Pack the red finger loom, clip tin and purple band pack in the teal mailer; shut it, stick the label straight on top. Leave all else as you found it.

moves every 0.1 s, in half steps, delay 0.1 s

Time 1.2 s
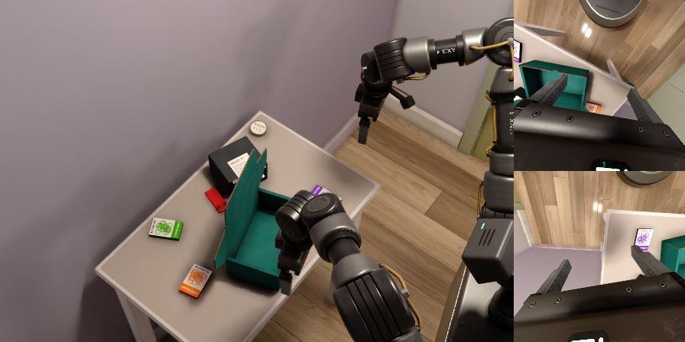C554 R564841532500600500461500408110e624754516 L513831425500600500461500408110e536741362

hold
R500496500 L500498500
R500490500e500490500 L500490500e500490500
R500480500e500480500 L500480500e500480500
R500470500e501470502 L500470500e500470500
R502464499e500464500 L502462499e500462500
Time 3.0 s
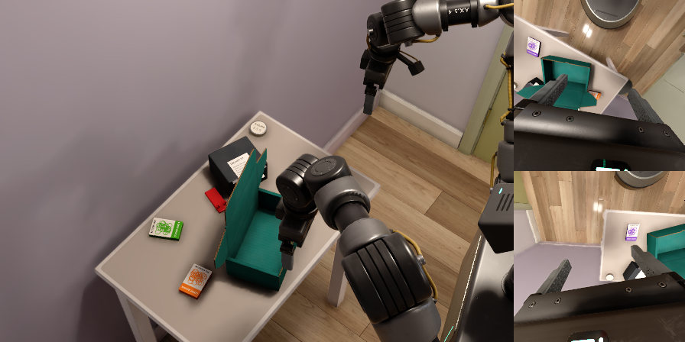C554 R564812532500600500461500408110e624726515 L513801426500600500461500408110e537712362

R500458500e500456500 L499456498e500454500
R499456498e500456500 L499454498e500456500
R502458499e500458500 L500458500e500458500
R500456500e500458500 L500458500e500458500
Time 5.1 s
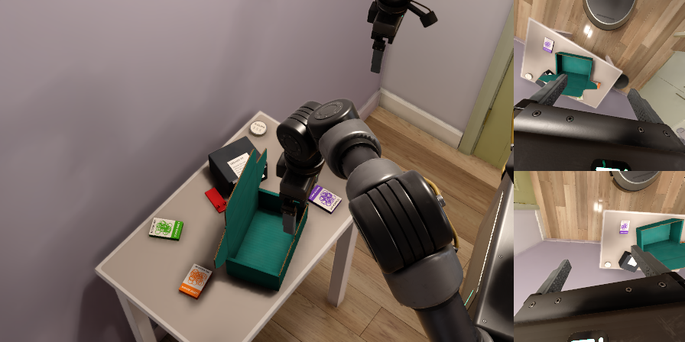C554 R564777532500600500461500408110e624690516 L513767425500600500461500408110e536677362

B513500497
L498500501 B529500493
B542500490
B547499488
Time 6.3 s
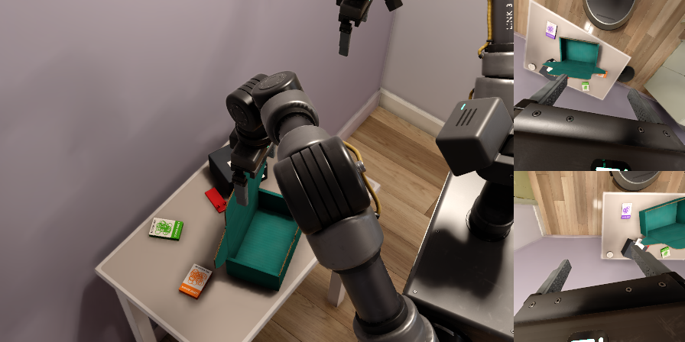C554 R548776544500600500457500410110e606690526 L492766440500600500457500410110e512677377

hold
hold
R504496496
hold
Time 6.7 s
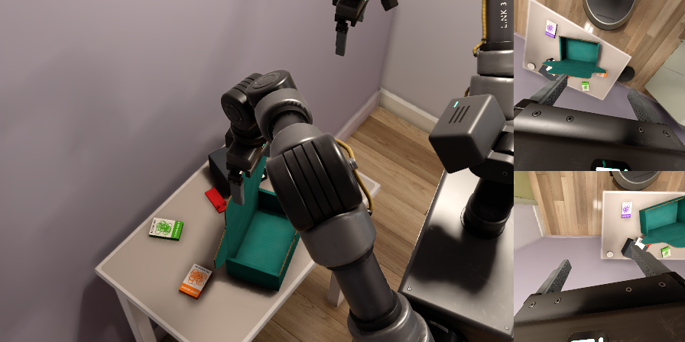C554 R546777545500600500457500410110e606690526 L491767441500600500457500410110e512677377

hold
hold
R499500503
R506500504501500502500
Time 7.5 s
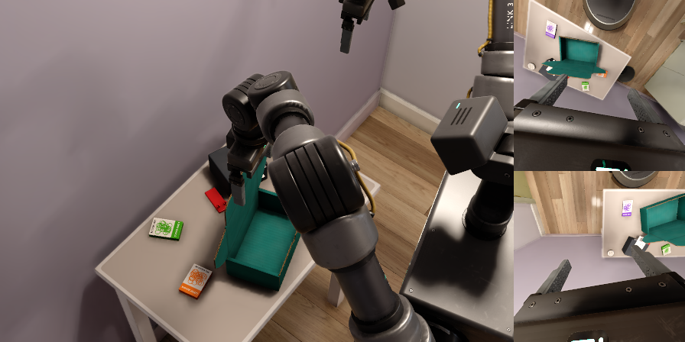C554 R550777547496600500455498411110e610692527 L491767440500600500457500410110e512677377

R540516532497504517500e573528513
R541524529499504521500e584540517
R539536525498504523500e587554517
R534546519494502525500e588566519
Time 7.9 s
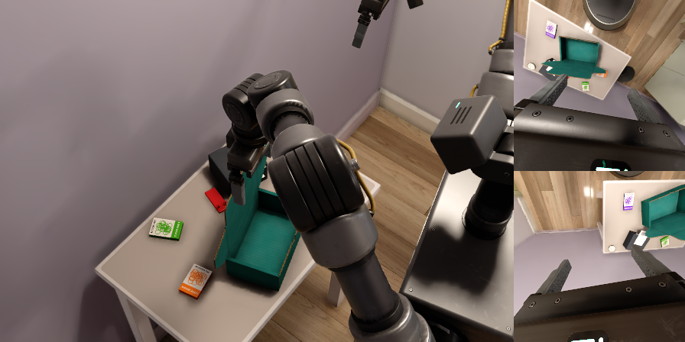C554 R557782554483599499454491412110e625697530 L491767441500600500457500410110e512677377

R525554510493500526500e582580522
R511562499494498528500e576592523
R491568487492494529500
R472570474492492529500e546606526
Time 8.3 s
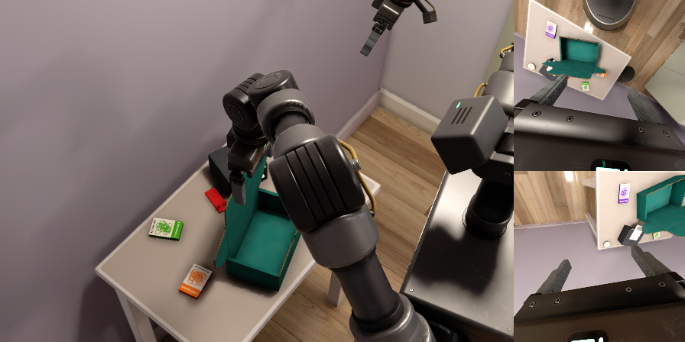C554 R562793555465593494457478412110e642713534 L491767441500600500457500410110e512677377

R454568460493488530500e529614528
R436562447493484530500e514616529
R423554438493482530500e494608528
R412544430494480529500e473600527
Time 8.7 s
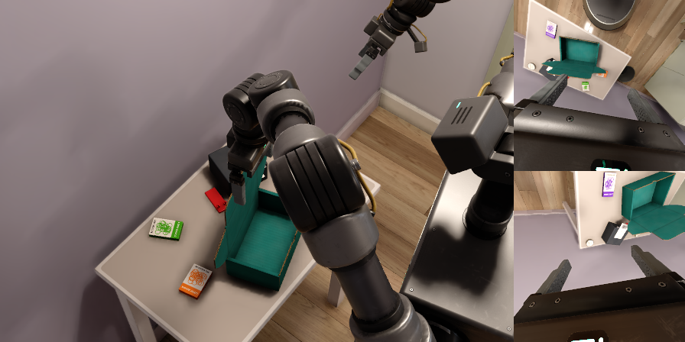C554 R551807546447583484471465411110e648736540 L491767441500600500457500410110e512677377

R406530422498478528500e460590527
R406518417499476525500
R411508415501476524500e446568522
R419500417502476521500e441552520
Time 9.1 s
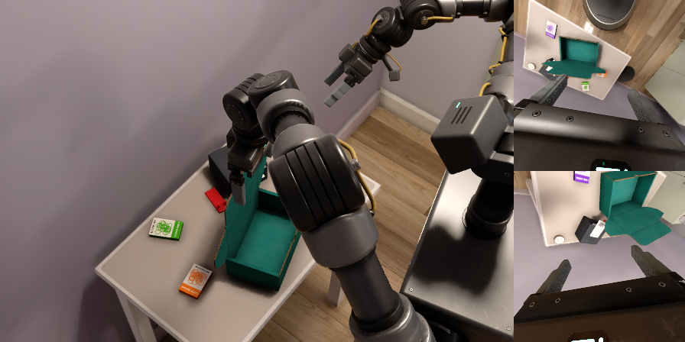C554 R532812531436572473493460409110e641755545 L491767441500600500457500410110e512677377

R426494423503478519500e444536517
R436490429503480516500e444528514
R449488438503484514500e453522510
R462490450504486512500e459514507
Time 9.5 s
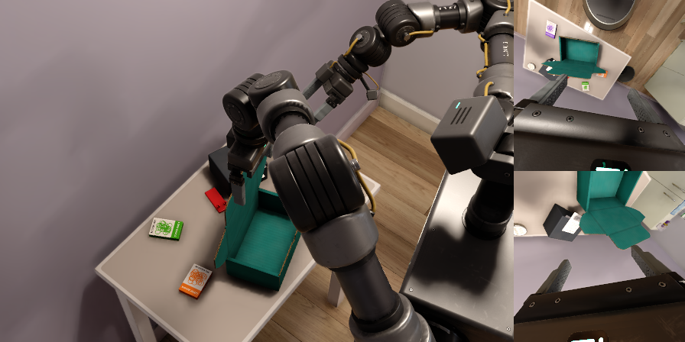C554 R518811515432564465512462408110e629764549 L491767441500600500457500410110e512677377

R472492462502490508500e471508505
R484494477501494506500
R492496488
hold
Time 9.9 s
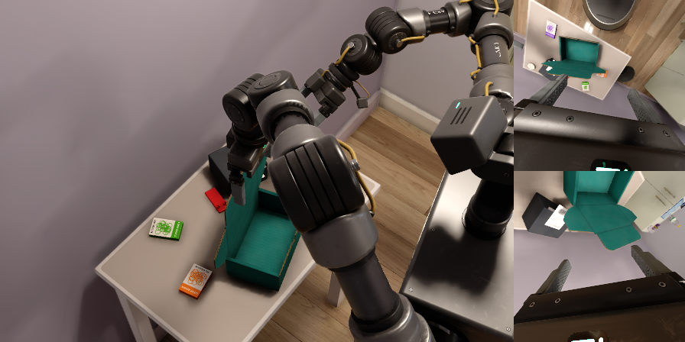C554 R513810508430560461520464409110e622766550 L491767441500600500457500410110e512677377

hold
R500500500502498499488 L500502500500500500460
R496500496502494495500 L497510499504494498460
R487500491499490489500 L493522499507488496460
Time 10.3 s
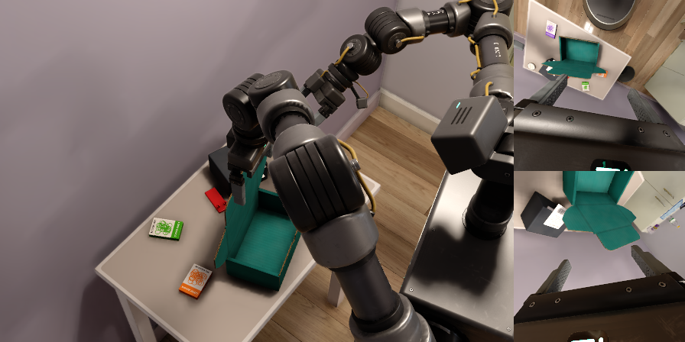C554 R513810508431561461521465409110e622766550 L491767441500600500457500410109e512677377

R470500484498482483500 L484538499514480493460
R450502480501476479500 L477550498518476491460
R428506480501472479500 L474558497522472489460
R409510483502470481500 L474562497522470489460
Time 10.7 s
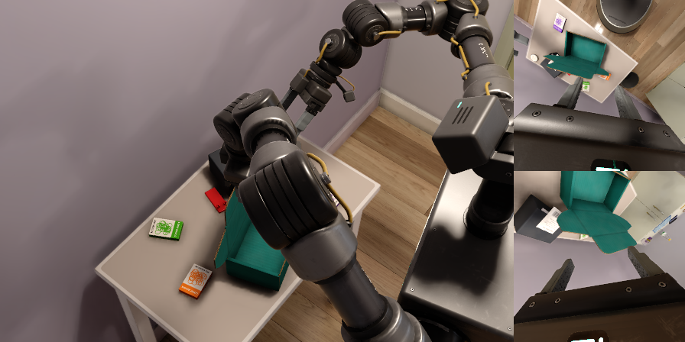C554 R506810505444568452529462412098e608768551 L488775441504599510471511405052e503680373

R398514488499472485500 L474564497522470489460
R396516493499476489500 L474564497522470491470e417556458
R396524498502480495500 L473566495522470491500e416564457
R398534501507482496500 L471568494524470490500e417576454
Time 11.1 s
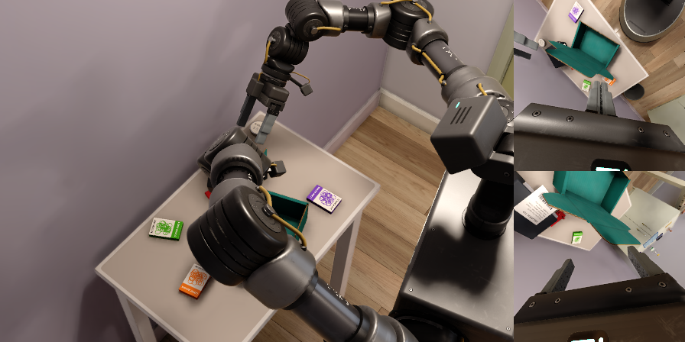C554 R485813503461572442541458419098e577768546 L483788440507596527493527404000e487689365

R410556502513484496500 L468574494524472490500e419586453
R423578502519484493500 L465580493524472490500
R444598503526486494500 L465582493524472490500e431600451
R463608502532490493500 L466582490523472493500e436610447
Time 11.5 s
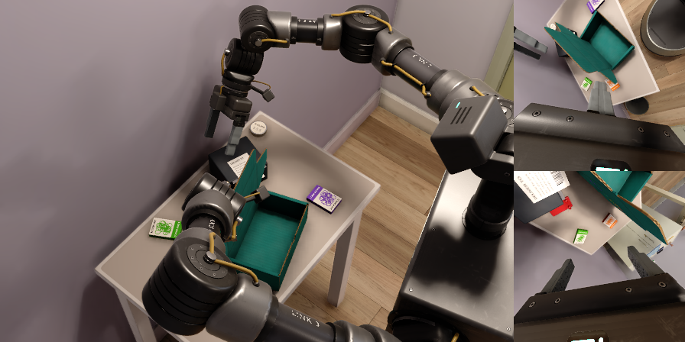C554 R468825503472578445550463422098e552765534 L476804439506590544514542411000e471706356

R484616503537492493500 L468582489524470495500e446608449
R496618504538494495500 L467584487524470495500e459602453
R504620504538494495500 L467584487524470495500e467606456
R506618504536496496500 L467584487524470495500e471624441
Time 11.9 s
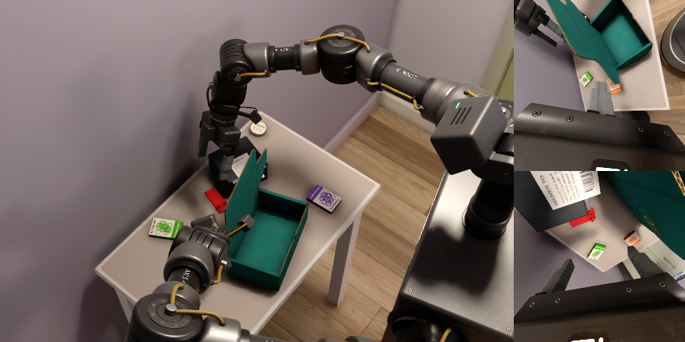C554 R465849503478591464553480418098e540769523 L469821437500581559534555424000e460727346

R504614503534496497500 L466582490522470496500e479630444
R503606501528496497500 L467578487521472497500
R503582501519496497500 L474562488517478498500
R503558501 L485542492513484498500
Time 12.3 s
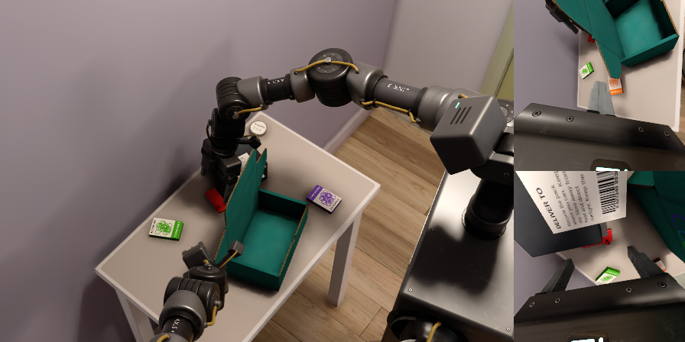C554 R465871503482597483556496417098e535779515 L462837435489572569549564441000e455751336

R503528501 L492520497507492501500
hold
hold
hold
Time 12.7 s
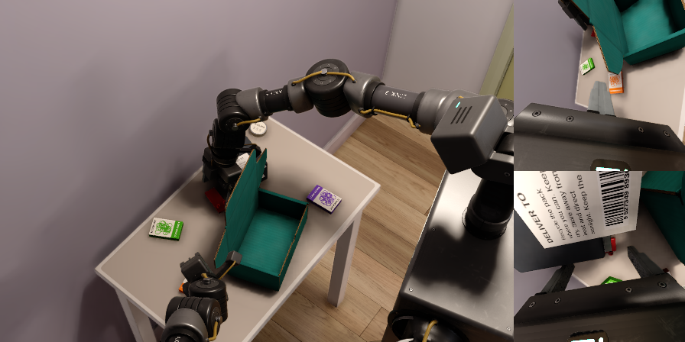C554 R466877503482597485556498417098e534783511 L461841434485569571552567447000e456760332

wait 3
L503498501
hold
L501498502
hold
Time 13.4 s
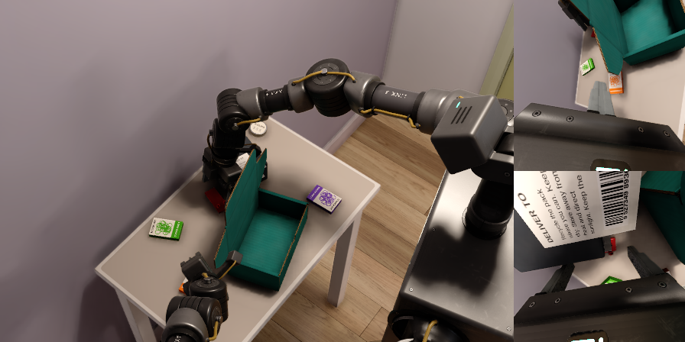C554 R466876503482597485556498417098e534783511 L461841434485569571552567446000e456759332

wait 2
R498514501501500502497
R497530499
R496538497
R496534497500500500497
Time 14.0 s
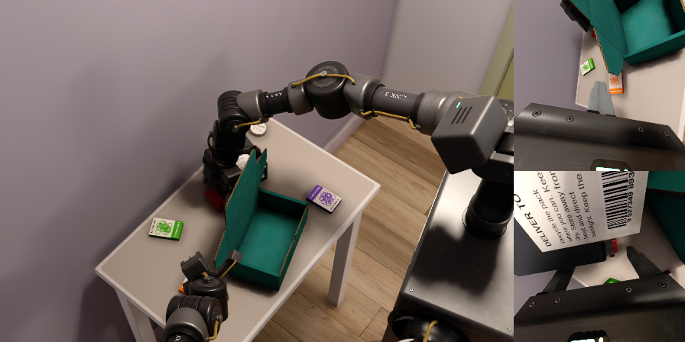C554 R465879504481597485556498417095e534785510 L461841434485569571552567446000e456759332

R497522499
hold
hold
R501500502501500502497
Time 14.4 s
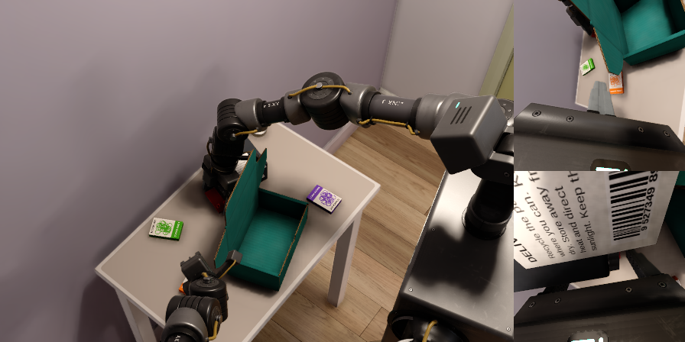C554 R465884503482597485556498418092e532788506 L461841434486569571552567446000e456759332

hold
R502500499500500500497
hold
R499498498500500500497
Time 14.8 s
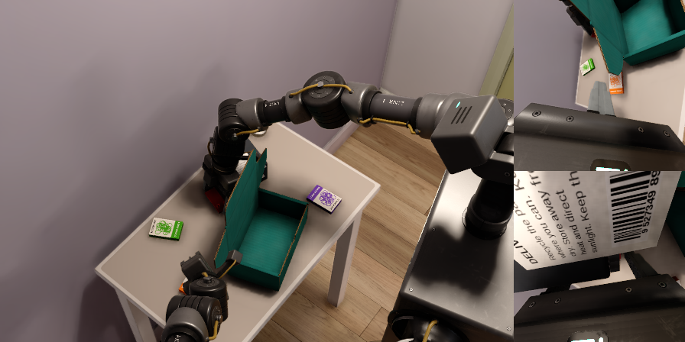C554 R465884503481597486556499417086e533788507 L461841434485569571552567446000e456759332

hold
R500500500500500500497
hold
R502500499500500500497
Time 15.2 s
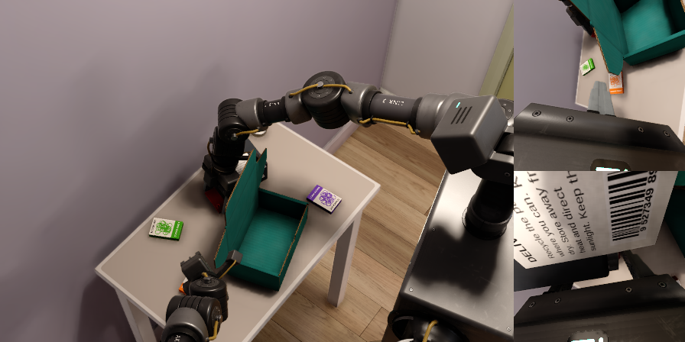C554 R465884503481597486556499417080e532788507 L461841434485569571552567446000e456759332

hold
R500500500500500500497
hold
R500500500500500500497
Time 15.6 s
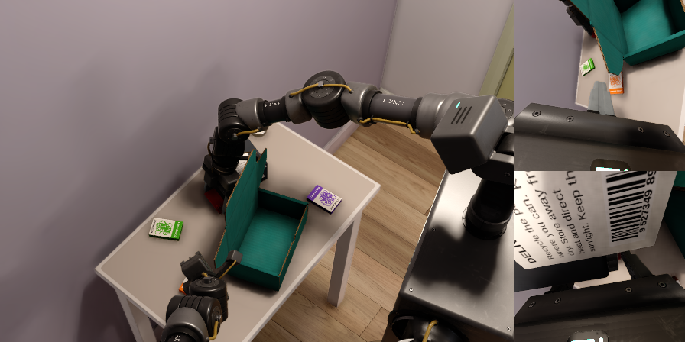C554 R465884503481597485556499417076e533788507 L461841434485569571552567446000e456759332

hold
R500500500500500500497
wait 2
R500480500
R499456503498498501500
R496424504498496505500e519452551
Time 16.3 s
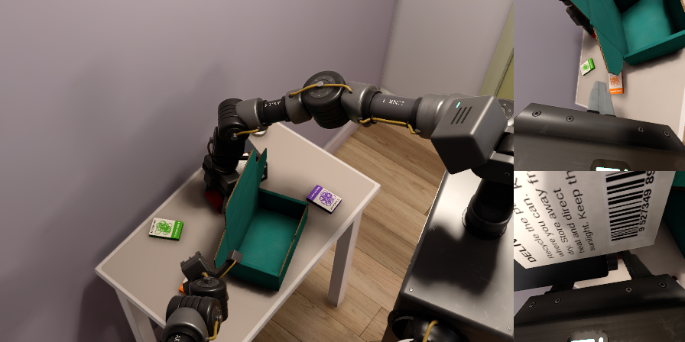C554 R465883503481597485557499418076e533787507 L461841434486569571552567446000e456759332

R493404508496492511500e526440563
R489390510496486515500
R487386511495484518500
R486386512494482519500
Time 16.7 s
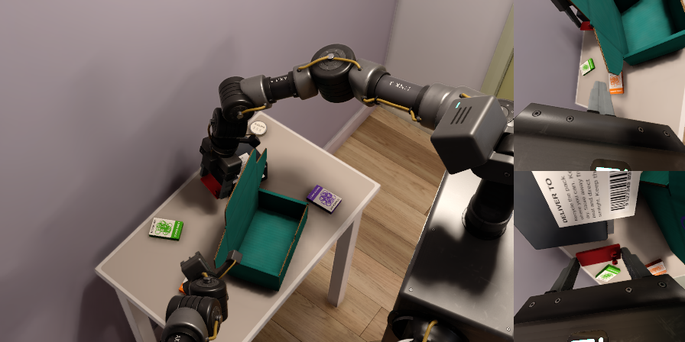C554 R463865505476595483561501421076e538776519 L461841434486569571552567446000e456759332

R486386512494482519500
R487384511494484519500
R494384505494484519500
R505386497492486515500
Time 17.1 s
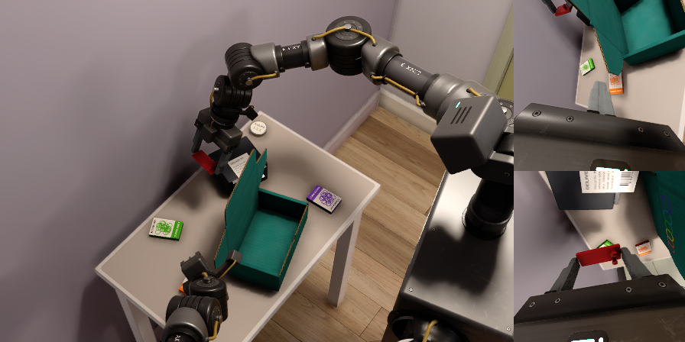C554 R461842507466591476569507428076e544766528 L461841434486569571552567446000e456759332

R518390487491488513500e542450535
R535400472488492508500
R553408458487496504500
R568428448488500499500
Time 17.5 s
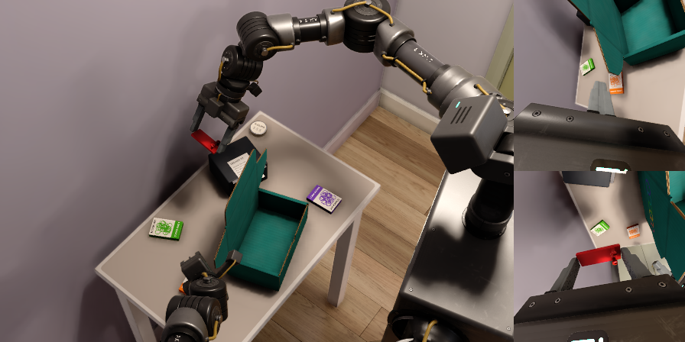C554 R464819504459585467574510434076e553756535 L461841434486569571552567446000e456759332

R578444441488504495500
R585462433487508491500
R588476430487510487500e539498521
R589494427489510483500e527500514
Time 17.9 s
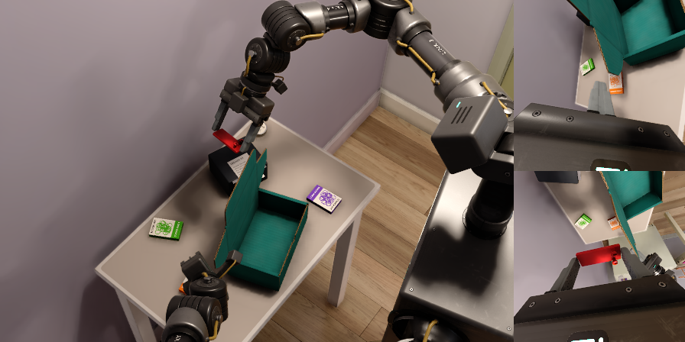C554 R479807493460583462573503431076e564753542 L461841434486569571552567446000e456759332

R585510424491512482500e516502505
R574534423496516482500
R561556425499518480500
R541580433505520482500
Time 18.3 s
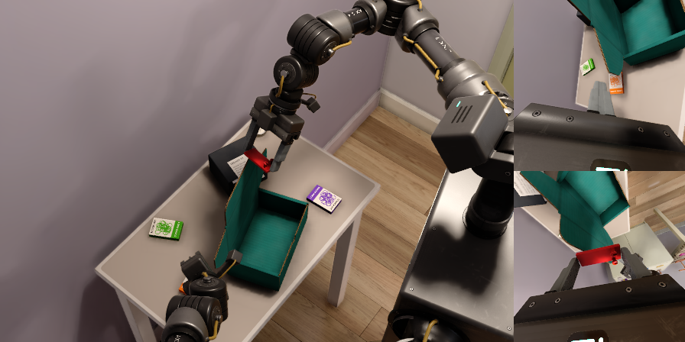C554 R496808478466585461565492425076e567754543 L461841434485569571552567447000e456759332

R523594442507520483500
R507602452511518486500
R497606462513518487500
R489606468514516488500e434550448
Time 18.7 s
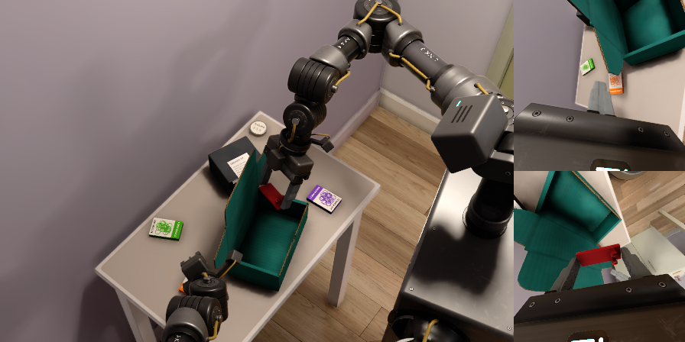C554 R502826466471591469553489416076e556763537 L461841434485569571552567446000e456759332

R484608472514516488500e436548442
R478604478515514490500
R476598483516514492500
R480578487513510494500
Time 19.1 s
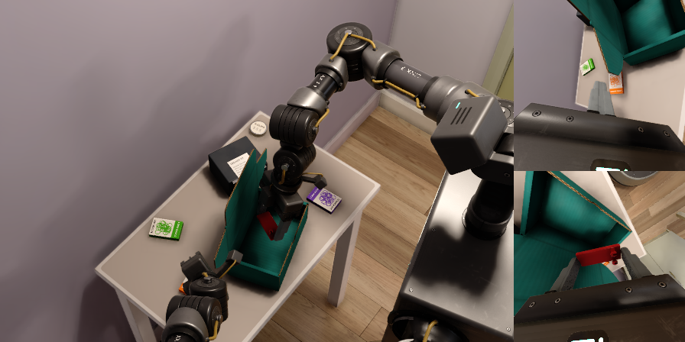C554 R498848461476595482543493410076e543773526 L461841434485569571552567447000e456759332

R487554491509506496500
R494526496
hold
R501500502
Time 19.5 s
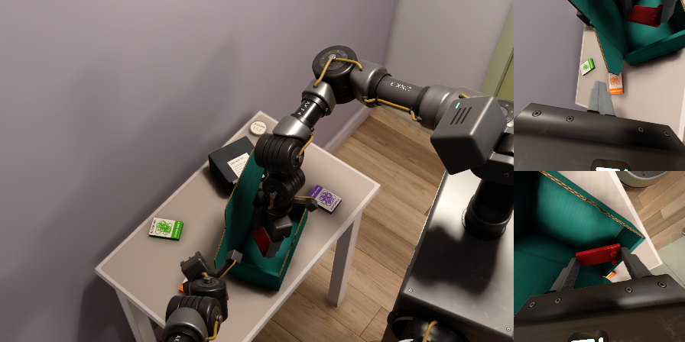C554 R495860458479597489538498408076e538780518 L461841434485569571552567446000e456759332

hold
hold
R500518500500502500500
R500538500
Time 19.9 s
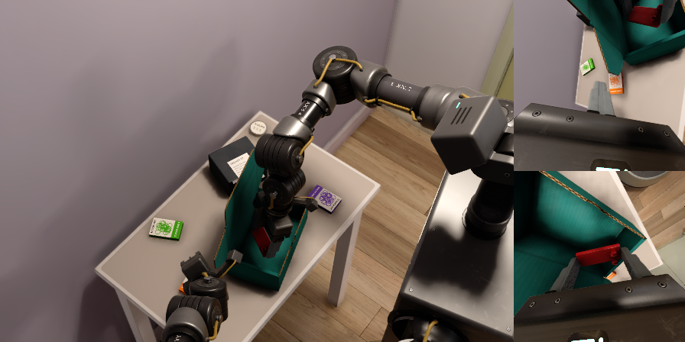C554 R495860459479597489538498408076e538780518 L461841434485569571552567446000e456759332

R500566500
R500582500500502500500
R502578499
R500560500
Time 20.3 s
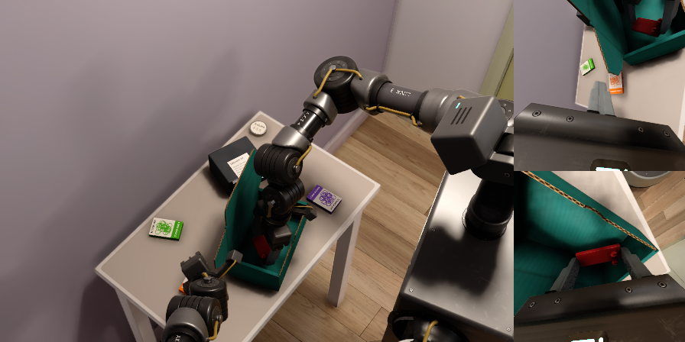C554 R495872459479597490537498407076e540788516 L461841434485569571552567446000e456759332

R500544500e508522494
R500532500e504514496
R500516500
R500506500501500502512
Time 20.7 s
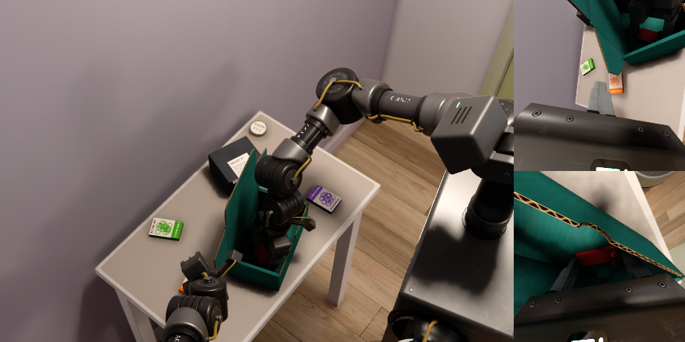C554 R495882459479597490537498407076e542794514 L461841434485569571552567446000e456759332

hold
hold
hold
hold
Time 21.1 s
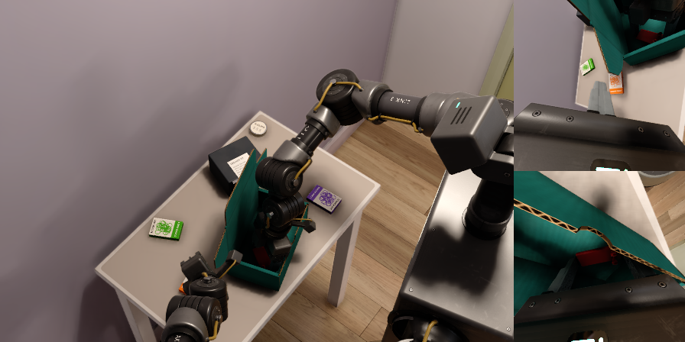C554 R495883459478597490537499407088e542794514 L461841434485569571552567446000e456759332

hold
R500480500
R500456500
R500424500
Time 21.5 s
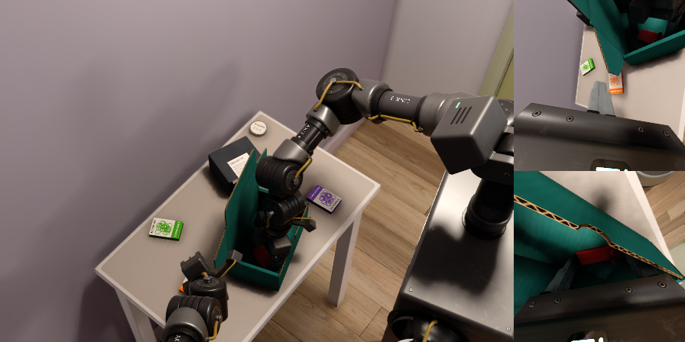C554 R495881459478597490537499407088e542794515 L461841434486569571552567446000e456759332

R504408503499500498479
R507414519500496500500
R514434538500490500500e515446539
R526464567503482501500
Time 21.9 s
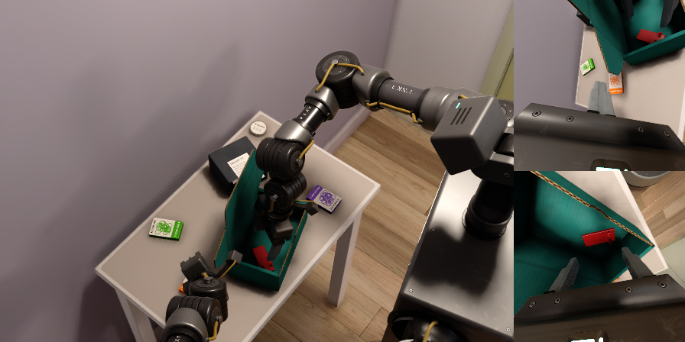C554 R496864461478597490538499408071e540784518 L461841434486569571552567447000e456759332

R537484589503476501500
R543496601503472501500
R542496604504472503500
R542496604504472503500
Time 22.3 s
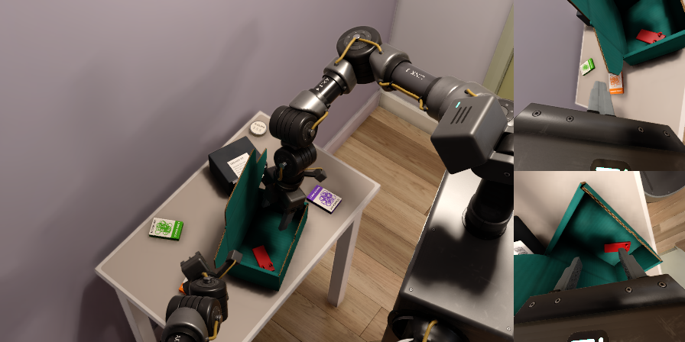C554 R503860479479597488553501416067e552778531 L461841434486569571552567446000e456759332

R542496604504472503500
R542498604504470503500e588474548
R542498604504470503500
R539496606504472503500
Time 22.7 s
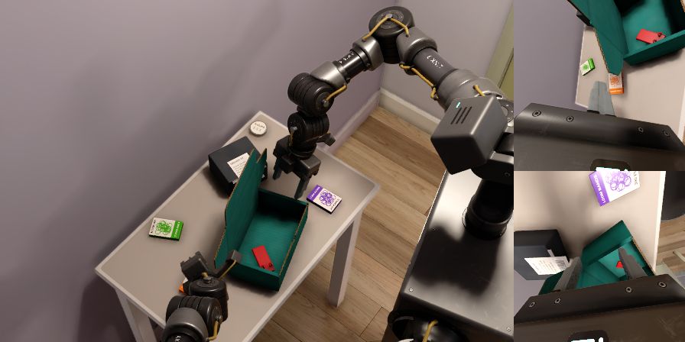C554 R512860500480597486569504428067e571774543 L461841434485569571552567446000e456759332

R535496608504472503500
R531494608505470502500
R524494608506470504500
R513494612508470503500
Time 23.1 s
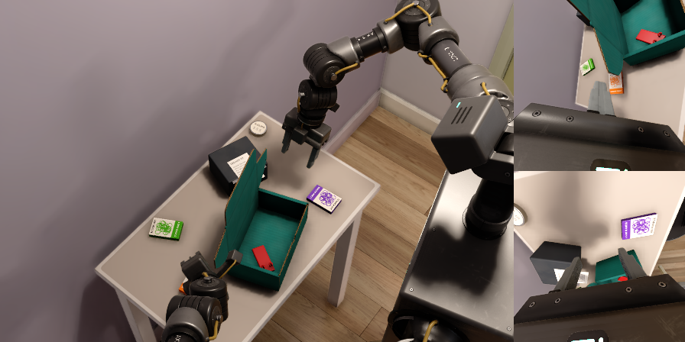C554 R519859522481597485583507444067e585770548 L461841434485569571552567446000e456759332

R497492611511470504500e506478504
R469490600513474505500e474480497
R441488585513478505500e444484490
R417490563515482504500
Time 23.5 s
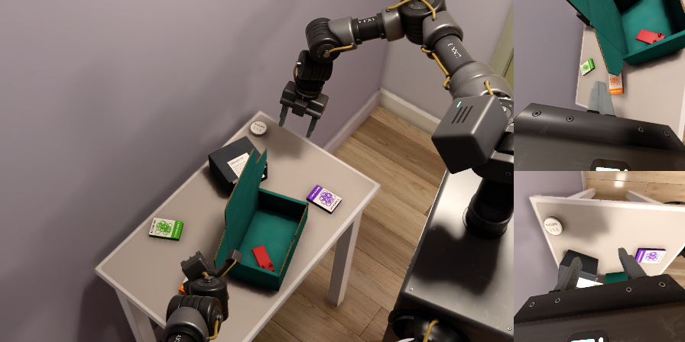C554 R516857543481597488591513462067e587766549 L461841434485569571552567446000e456759332

R402492546519484502500
R404502536521482498500
R418514534524478495500
R446526531525474492500
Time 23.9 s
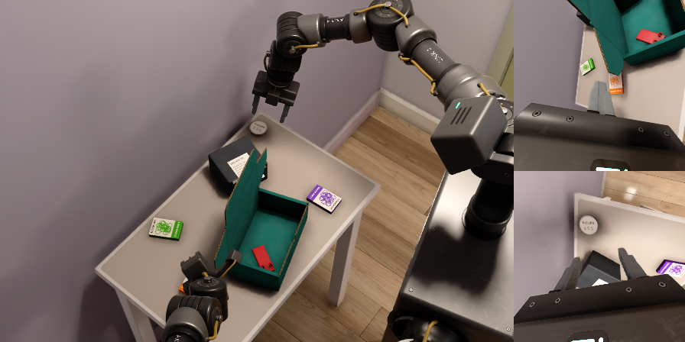C554 R498857553482598497595517476067e569765543 L461841434485569571552567446000e456759332

R469534528525472488500
R490540525524472486500
R500542522523472484500
R506550522523472484500
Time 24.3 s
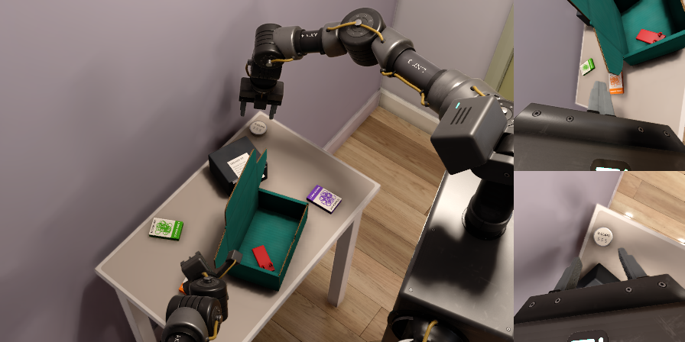C554 R492864559489599510599511497067e553768535 L461841434485569571552567446000e456759332

R505554520520474486500
R504552513515482490500
R502546508508490494500
R502528504
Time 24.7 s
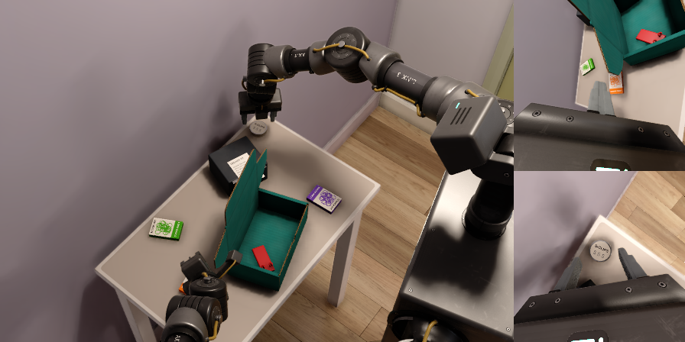C554 R493874562496598521599502514067e546775528 L461841434485569571552567446000e456759332

hold
hold
hold
R500514500503500501496
R499530503
